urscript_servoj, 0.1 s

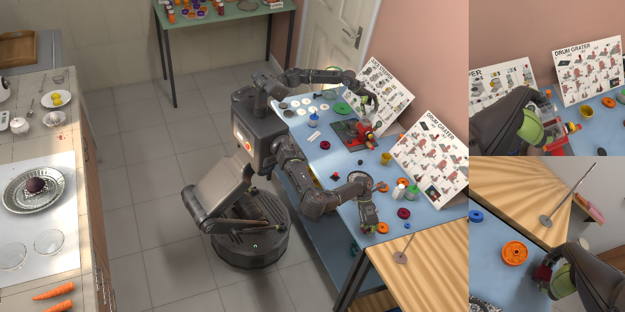R joints 75 110 -86 117 -125 92 -68, 233 -620 34, 0 0 -100, -21 -98 0, 28, tips 15 26 124, 23 69 125, 6 68 125, -10 40 59, -21 39 54. L joints 100 0 -79 53 83 -59 54, 611 -156 229, -10 -48 -87, -98 22 -1, 39, tips 16 -16 124, 24 -71 125, 6 -70 125, -10 -43 56, -22 -42 51. Torso joints 264. Base. Camera -804 -1212 1569, 34 60 -72, 87 -49 0
servoj([1.3103, 1.9254, -1.4996, 2.0343, -2.1817, 1.6043, -1.1939]) # right
rq_move(181) # right
set_thumb([0.015, 0.026, 0.124]) # right
set_index([0.023, 0.069, 0.125]) # right
set_middle([0.006, 0.068, 0.125]) # right
set_ring([-0.010, 0.040, 0.059]) # right
set_little([-0.021, 0.039, 0.054]) # right
servoj([1.7383, -0.0085, -1.3807, 0.9337, 1.4519, -1.0238, 0.9388]) # left
rq_move(151) # left
set_thumb([0.016, -0.016, 0.124]) # left
set_index([0.024, -0.071, 0.125]) # left
set_middle([0.006, -0.070, 0.125]) # left
set_ring([-0.010, -0.043, 0.056]) # left
set_little([-0.022, -0.042, 0.051]) # left
set_torso([0.264])
set_base([0.000, 0.000, 0.0000])

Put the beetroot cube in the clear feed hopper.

servoj([1.3519, 1.9251, -1.4346, 2.0373, -2.1527, 1.6829, -1.2560]) # right
rq_move(220) # right
set_thumb([0.016, 0.037, 0.121]) # right
set_index([0.023, 0.064, 0.124]) # right
set_middle([0.006, 0.062, 0.123]) # right
set_ring([-0.010, 0.041, 0.057]) # right
set_little([-0.021, 0.040, 0.052]) # right
servoj([1.7385, -0.0097, -1.3814, 0.9327, 1.4516, -1.0241, 0.9406]) # left
rq_move(154) # left
set_thumb([0.016, -0.015, 0.124]) # left
set_index([0.024, -0.072, 0.125]) # left
set_middle([0.006, -0.071, 0.125]) # left
set_little([-0.021, -0.042, 0.051]) # left
set_base([0.000, 0.000, 0.0002])
